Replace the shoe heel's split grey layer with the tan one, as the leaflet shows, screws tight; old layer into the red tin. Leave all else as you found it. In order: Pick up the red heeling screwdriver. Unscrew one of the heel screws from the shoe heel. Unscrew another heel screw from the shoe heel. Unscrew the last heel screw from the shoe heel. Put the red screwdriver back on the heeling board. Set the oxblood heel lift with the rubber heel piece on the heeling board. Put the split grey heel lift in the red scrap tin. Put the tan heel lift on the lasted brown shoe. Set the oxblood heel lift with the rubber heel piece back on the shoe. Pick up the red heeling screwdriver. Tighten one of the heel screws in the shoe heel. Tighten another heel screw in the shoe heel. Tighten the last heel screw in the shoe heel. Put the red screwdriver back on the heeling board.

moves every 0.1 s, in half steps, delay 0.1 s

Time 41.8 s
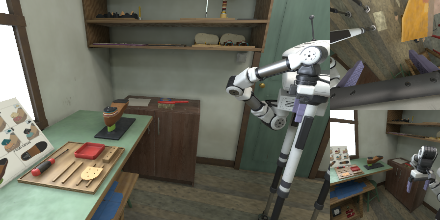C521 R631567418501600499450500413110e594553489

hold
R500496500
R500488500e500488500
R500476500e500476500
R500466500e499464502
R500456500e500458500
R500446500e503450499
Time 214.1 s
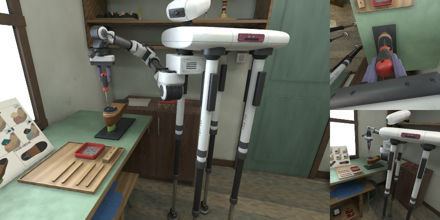C521 R420549491501600503402500518032e472520556

R503504499500630500500e502502501
R503504497500630500500e503504503
R502504496500628500500e503504503
R502504496500628500500e505502504
R501504498499630502500e506504505
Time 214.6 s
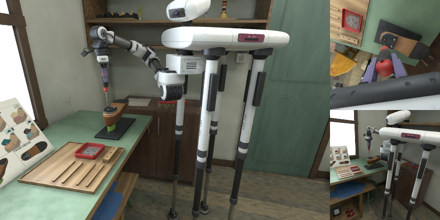C521 R421550491503600501472500596032e473520556

R501504498499630502500e506508507
R499504497500630500500e506504505
R497504497500630500500e507500503
R497504497500630500500e507500503
R497504497502630501500e504506506
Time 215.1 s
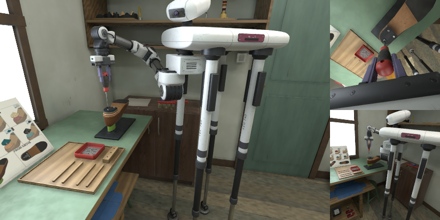C521 R421550490502600497575500567032e474521557

R499504497501622503500e500508504
R498504499500580500500e498510504
R498504499500534500500
hold
hold
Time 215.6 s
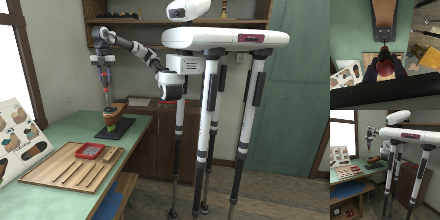C521 R421550490500600497600500504032e474522558

R500504500
R500500500
R500490500
R500486500500474500500
R502488501498426499500e480518500
R502494501498388499500e482516501
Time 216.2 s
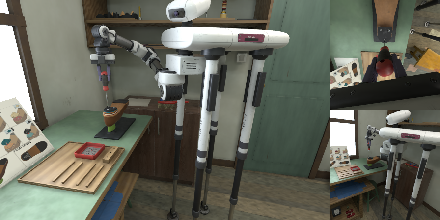C521 R421548490500600497599500515032e474521557

R501498503500374500500e492502499
R501498503500372500500e495496496
R501500503500372500500e495498496
R499500502498372499500e497496497
R499500502500370500500e500492496
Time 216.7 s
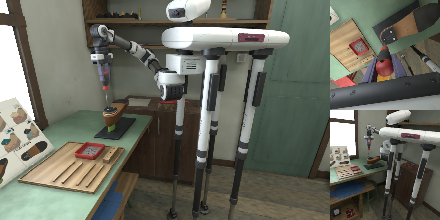C521 R421548490503600498532501595032e471523557

R501498503500370500500e502490496
R499500502500372500500e502492496
R499500502499372497500e495502498
R497500501499372497500e492506499
R497498501498370499500e496504500
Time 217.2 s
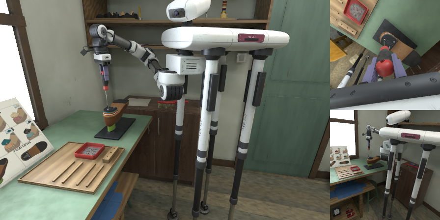C521 R421548491503600502429501570032e471522556

R497500501500372500500e504494500
R498500499500372500500e508492501
R498500499500372500500e508494501
R498498499498370499500e507498503
R498500499499370497500e498508504
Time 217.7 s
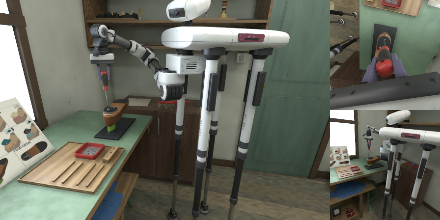C521 R420548491499600504406500467032e471521556

R499500497501372498500e497510503
R499500497500372500500e503506503
R499500497498372499500e509500504
R501498498499370497500e503504503
R501500498500398500500e504500502
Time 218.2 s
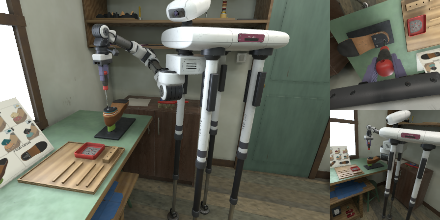C521 R420548490497600501489500401032e472523557

R501500498500446500500
R500500500500484500500
hold
hold
R500502500
R500506500
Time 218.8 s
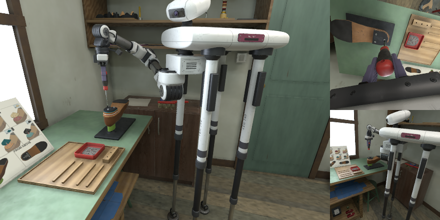C521 R420548490497600500524500403032e472523557

R500512500
R500516500500508500500
R499512502500548500500
R499506502500594500500e520472496
R499506502500622500500e509482495
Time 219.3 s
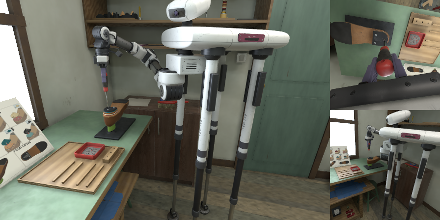C521 R420550490496600500513500401032e473523558

R499506502500628500500e497498497
R501504503500630500500e492504499
R501504503500630500500e492506499
R502504501500630500500e492504499
R502504501500630500500e490506498
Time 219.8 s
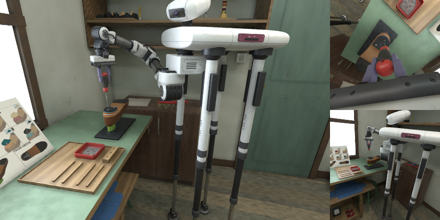C521 R420550491498600503418500443032e473520557

R502504501500630500500e498500499
R502504501500630500500e500500500
R503504499499630502500e499504502
R503504499499630502500e501504503
R501504498500630500500e503502503
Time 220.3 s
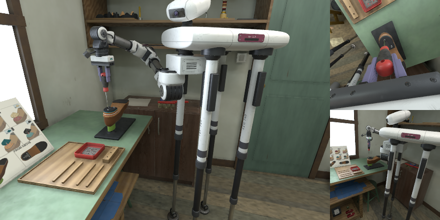C521 R421550491502600503413500549032e473520556

R501504498500630500500e501504503
R502504496502630501500e504502502
R502504496501630503500e507502503
R499504497501630503500e505504504
R499504497500630500500e502506505
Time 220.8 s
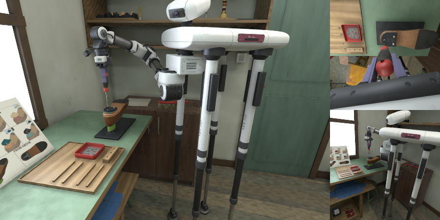C521 R421550491503600500506500600032e474521557

R497504497500630500500e505500502
R497504497502630501500e507498503
R497502497502630501500e505500502
R498498499502614501500e497510503
R500492500500530500500
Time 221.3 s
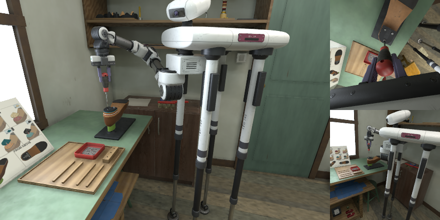C521 R421550490501600497592500538032e475521558

R502486501500438500500e474524499
R501488503500384500500e482510496
R501494503500372500500e494496495
R501498503500372500500e497494497
R501498503500372500500e497494497
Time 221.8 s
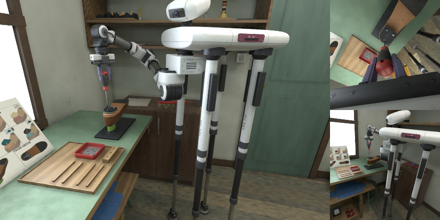C521 R421548490502600498569500572032e471524557

R499500502498372499500e497496497
R499500502499372497500e497496497
R499500502500372500500e500494496
R499500502500370500500e503492497
R497500501498370499500e505492498
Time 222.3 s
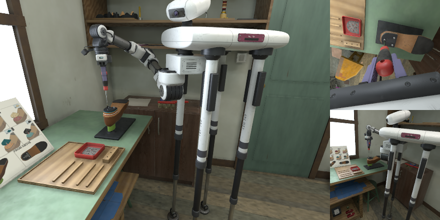C521 R421548491503600501466500594032e470523557

R497498501498372499500e503494499
R497500501500372500500e503494499
R498500499500372500500e497504501
R498500499501372498500e497506501
R496500498499370497500e502500501
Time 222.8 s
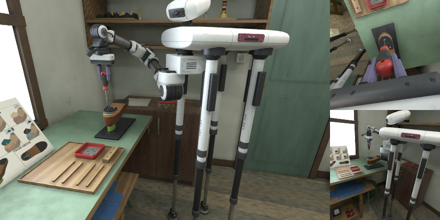C521 R420548491500600503401500510032e471522556

R498498499498370499500e508496501
R499498497498372499500e507496503
R499500497500372500500e498508504
R499500497500372500500e497510503
R501500498500370500500e501508503
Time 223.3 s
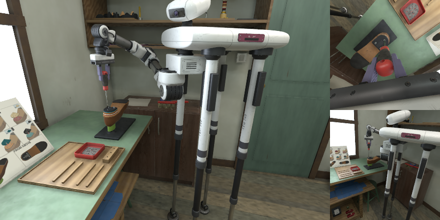C521 R420548490497600502447500415032e472522557

R501500498501378498500e501504503
R501500498501420498500
hold
hold
R500500500500500500500
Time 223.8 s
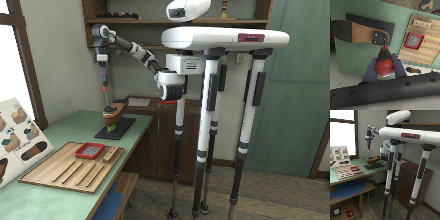C521 R420548490497600500524500403032e471525557

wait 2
R500502500
R501504498
R501512498
R500516500500508500500e507500503
R499512502499548502500e526476501
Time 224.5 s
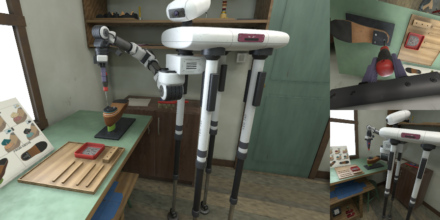C521 R420549490497600500524501403032e471525558

R498506504499594502500e527470499
R498506504499622502500e513484499
R498506504499630502500e498498499
R498506504500630500500e494504499
R501506503499630502500e496502498
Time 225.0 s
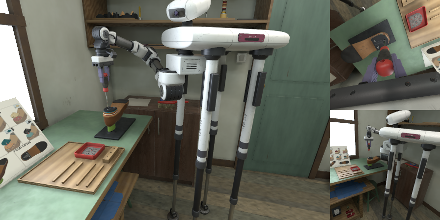C521 R420550490497600502451500413032e474521557

R501506503502630501500e499498497
R502506501502630501500e496500498
R502506501502630501500e494504499
R502506501502630501500e495506502
R502506501500630500500e499502502
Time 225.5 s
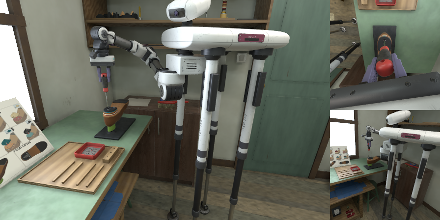C521 R420550491500600504400500505032e473520556

R502506501500630500500e501504503
R503506499502630501500e501506503
R503504499502630501500e504502502
R503504499500630500500e505500502
R501506498500630500500e504506506
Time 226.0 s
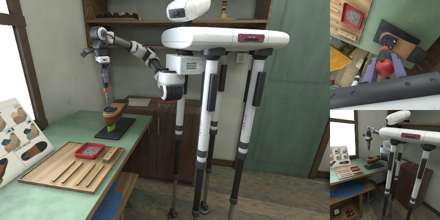C521 R421550491503600502461500592032e473521556

R501504498500630500500e505502504
R500504496500630500500e505502502
R499504497500630500500e505504504
R499504497500630500500e505506504
R499502497500630500500e507500503
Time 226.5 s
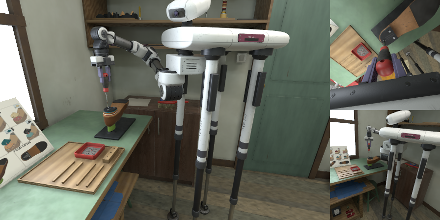C521 R421550490502600498566500575032e474521557

R499498497500614500500e504500502
R501492498500532500500
R502486501498438499500e473526501
R501488503498384499500e477520498
R499494502500372500500e487504494
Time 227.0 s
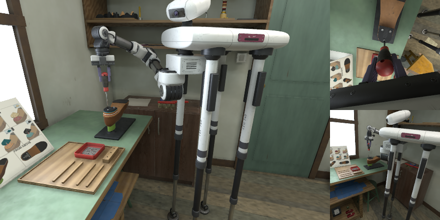C521 R421549490501600497593500536032e473523558

R501498503500372500500e496494494
R501498503500372500500e500490496
R500500504500372500500e502490496
R498500504500372500500e502490496
R499500502501372498500e498492495
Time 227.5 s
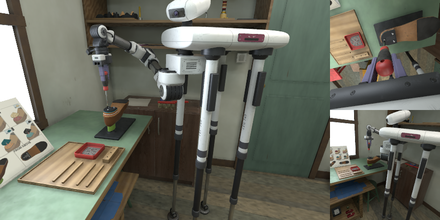C521 R421548491503600500509500600032e471523557

R497500501501372498500e499496497
R497500501498370499500e496502498
R497500501498370499500e499504502
R497498501498372499500e502498501
R498500499500372500500e504496500
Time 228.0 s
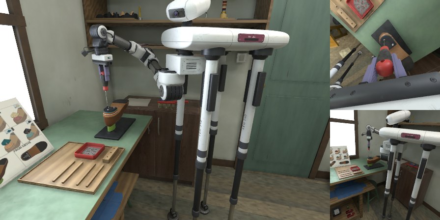C521 R420548491502600503414500552032e471522556

R498500499500372500500e506496501
R498500499500370500500e499506502
R498498499499370497500e498508504
R499500497499372497500e501504503
R499500497501372498500e508494501
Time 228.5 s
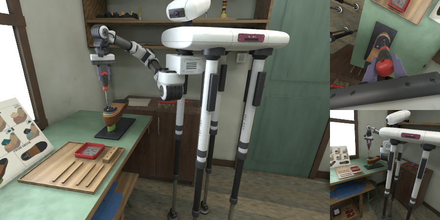C521 R420548491498600503416500446032e471523557

R499500497500372500500e501506503
R500500496498370499500e498510504
R501500498498380499500e500508504
R501500498500422500500e504498502
R500500500500466500500
